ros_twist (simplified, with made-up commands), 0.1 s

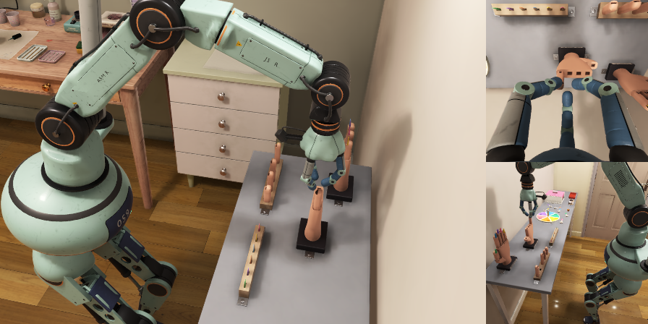R 559 27 214, 0 0 -100, 46 89 1, 17, tips 0 -17 146, 13 10 144, -14 9 144. Base. Camera 588 -789 938, -19 74 -64, 97 25 1

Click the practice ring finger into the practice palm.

twist: {linear: {x: -0.107, y: 0.193, z: -0.052}, angular: {x: 0.00, y: 0.00, z: 0.00}}
gripper: {position: 0.023}
thumb: {thumb_x: 0.000, thumb_y: -0.015, thumb_z: -0.003}
index: {index_x: 0.020, index_y: 0.000, index_z: 0.000}
middle: {middle_x: -0.020, middle_y: 0.010, middle_z: 0.000}
cmd_vel: {linear: {x: 0.000, y: 0.000}, angular: {z: 0.00}}
